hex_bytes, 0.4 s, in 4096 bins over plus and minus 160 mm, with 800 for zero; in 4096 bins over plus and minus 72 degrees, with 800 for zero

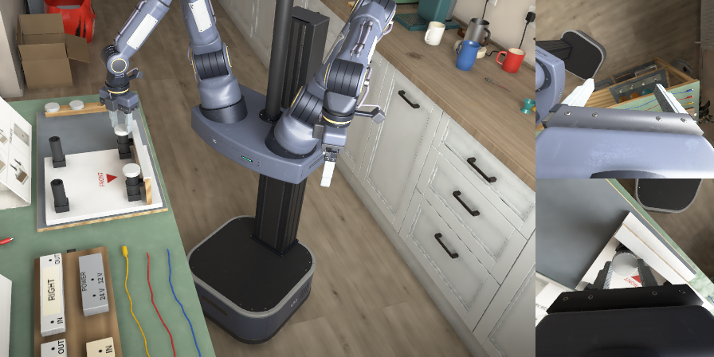R -376 893 1312, 0 100 0, 90 1 -44, 45. L 199 683 908, 0 100 0, -13 0 -99, 110. Base. Camera 1879, 6 63 78, 100 -9 0

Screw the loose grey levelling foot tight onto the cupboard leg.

8008008008008008006F9800800800800800800000800800800
